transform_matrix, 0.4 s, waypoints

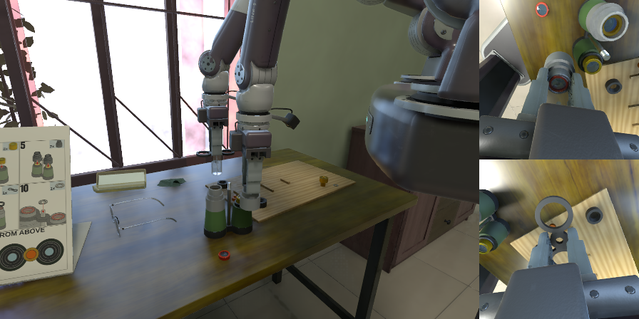R 527 -130 159, -1 0 -100, 70 -72 0, 22. L 355 0 144, 0 0 -100, 63 -77 0, 28. Base. Camera 133 481 382, 44 -84 -33, -88 -47 3
right matrix: 0.718 0.696 -0.008 0.527 0.696 -0.718 -0.003 -0.130 -0.008 -0.003 -1.000 0.159; gripper: 0.022
left matrix: 0.773 0.635 -0.002 0.355 0.635 -0.773 0.003 0.000 0.001 -0.003 -1.000 0.144; gripper: 0.028
base: 0.000 0.000 0.000

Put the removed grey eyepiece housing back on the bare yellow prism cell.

right matrix: 0.718 0.696 -0.008 0.528 0.696 -0.718 -0.004 -0.130 -0.009 -0.002 -1.000 0.159; gripper: 0.000
left matrix: 0.773 0.635 -0.004 0.392 0.635 -0.773 0.004 -0.038 0.000 -0.005 -1.000 0.150; gripper: 0.000
